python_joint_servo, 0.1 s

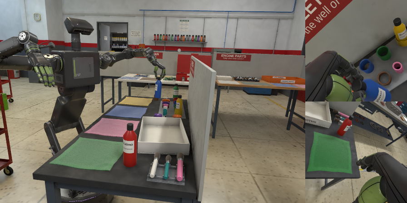R joints 66 95 -37 125 -91 81 -148, 369 -386 304, 0 0 -100, 100 0 0, 96, tips 15 -12 123, 21 106 124, 4 106 125, -13 107 122, -28 104 102. L joints 44 104 -36 116 75 -69 53, 389 498 246, 0 -1 -100, -86 -50 0, 17, tips 15 -24 124, 22 -56 127, 3 -57 126, -13 -48 121, -28 -51 109. Torso joints 442. Base. Camera 1360 -832 481, -59 76 -25, 78 62 4
right.servo_j([1.159, 1.662, -0.654, 2.173, -1.583, 1.411, -2.589])
right.gripper.move(0.096)
right.move_thumb(0.015, -0.012, 0.123)
right.move_index(0.021, 0.106, 0.124)
right.move_middle(0.004, 0.106, 0.125)
right.move_ring(-0.013, 0.107, 0.122)
right.move_little(-0.028, 0.104, 0.102)
left.servo_j([0.771, 1.814, -0.626, 2.032, 1.303, -1.206, 0.918])
left.gripper.move(0.017)
left.move_thumb(0.015, -0.024, 0.124)
left.move_index(0.022, -0.056, 0.127)
left.move_middle(0.003, -0.057, 0.126)
left.move_ring(-0.013, -0.048, 0.121)
left.move_little(-0.028, -0.051, 0.109)
torso.move(0.442)
base.move(0.000, 0.000, 0.000)

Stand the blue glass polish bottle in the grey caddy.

right.servo_j([1.159, 1.664, -0.655, 2.173, -1.583, 1.410, -2.589])
left.servo_j([0.745, 1.680, -0.538, 1.879, 1.255, -1.276, 0.813])
left.gripper.move(0.002)
left.move_thumb(0.017, -0.049, 0.117)
left.move_index(0.019, -0.040, 0.120)
left.move_middle(0.004, -0.049, 0.122)
left.move_little(-0.028, -0.050, 0.109)
